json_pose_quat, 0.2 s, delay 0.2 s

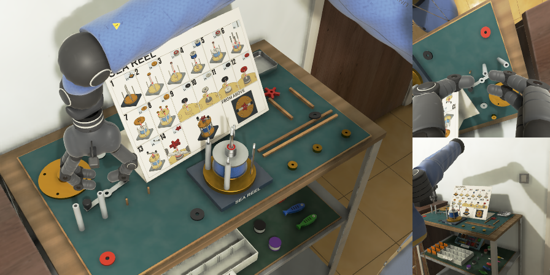R 731 242 145, -1 -1 -100, 59 81 -1, 25, tips 0 -24 159, 15 23 160, -15 23 160. Base. Camera 54 594 1039, 49 -49 -72, -70 -72 1
{"arm": {"position": [0.731, 0.242, 0.145], "rotation": [0.003, -0.310, -0.951, 0.004], "gripper": 0.025, "thumb": [0.000, -0.024, 0.159], "index": [0.015, 0.023, 0.160], "middle": [-0.015, 0.023, 0.160]}, "base": [0.000, 0.000, 0.000]}

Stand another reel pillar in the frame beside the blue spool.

{"arm": {"position": [0.745, 0.303, 0.126], "rotation": [-0.001, -0.443, -0.897, 0.002], "gripper": 0.024, "middle": [-0.015, 0.023, 0.161]}}
